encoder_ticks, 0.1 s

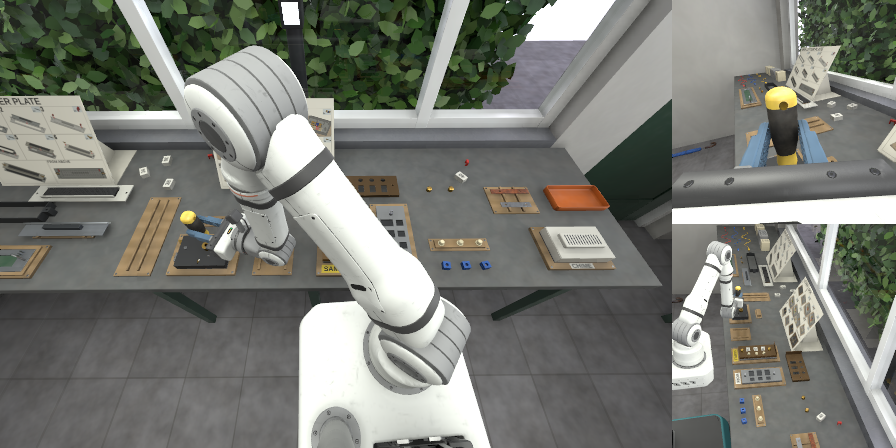R joints -50 40 137 -18 -83 0, 363 468 192, 37 93 -8, 93 -37 2, 33. Torso joints 545. Base. Camera -7 145 743, 54 -4 -84, -7 -100 0
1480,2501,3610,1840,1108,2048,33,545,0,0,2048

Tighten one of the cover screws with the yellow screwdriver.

1475,2500,3612,1852,1115,2054,0,544,0,0,2048
